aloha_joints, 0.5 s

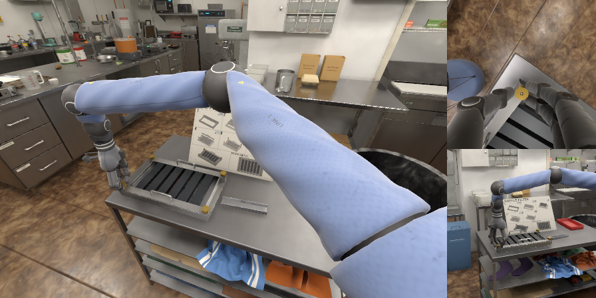R joints 98 -11 -101 69 -81 12 166, 761 306 63, 0 0 -100, 100 7 0, 20, tips 0 -25 176, 15 17 178, -15 18 179. Torso joints 651. Head -9 35. Camera 145 -14 633, 80 -12 -58, -15 -99 0
[1.713, -0.184, -1.758, 1.202, -1.420, 0.203, 2.890, 0.13, 0.000, -0.025, 0.176, 0.015, 0.017, 0.178, -0.015, 0.018, 0.179, 0.651, -0.154, 0.617]

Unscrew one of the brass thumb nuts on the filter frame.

[1.765, -0.189, -1.839, 1.234, -1.340, 0.269, 2.228, 0.00, 0.000, -0.016, 0.173, 0.015, 0.011, 0.175, -0.015, 0.010, 0.176, 0.652, -0.153, 0.617]
